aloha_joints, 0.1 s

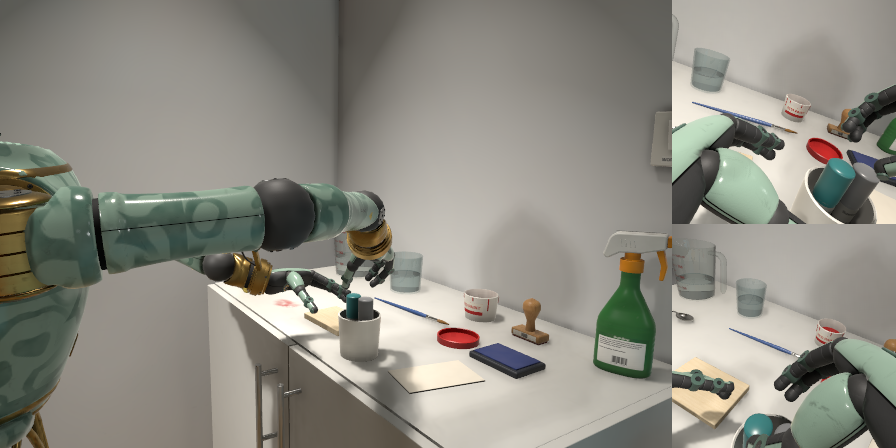R joints 94 9 76 49 -68 -34 36, 564 35 128, -9 56 -82, 99 15 0, 42, tips 13 12 104, 18 67 105, 3 66 105. L joints 68 47 88 95 -9 24 -16, 538 88 83, 38 -83 -41, -91 -42 0, 81, tips 13 10 103, 18 -89 104, 3 -89 105. Torso joints 642. Camera 83 -670 367, 52 84 -17, 85 -52 1
[1.184, 0.815, 1.533, 1.651, -0.149, 0.421, -0.282, 1.00, 0.013, 0.010, 0.103, 0.018, -0.089, 0.104, 0.003, -0.089, 0.105, 1.639, 0.166, 1.334, 0.850, -1.194, -0.601, 0.625, 0.52, 0.013, 0.012, 0.104, 0.018, 0.067, 0.105, 0.003, 0.066, 0.105, 0.642]

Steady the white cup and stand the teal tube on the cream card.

[1.123, 0.725, 1.564, 1.554, -0.213, 0.417, -0.257, 1.00, 0.013, 0.010, 0.103, 0.018, -0.089, 0.104, 0.003, -0.089, 0.105, 1.614, 0.163, 1.311, 0.864, -1.205, -0.559, 0.638, 0.52, 0.012, 0.012, 0.104, 0.018, 0.067, 0.105, 0.003, 0.067, 0.105, 0.642]
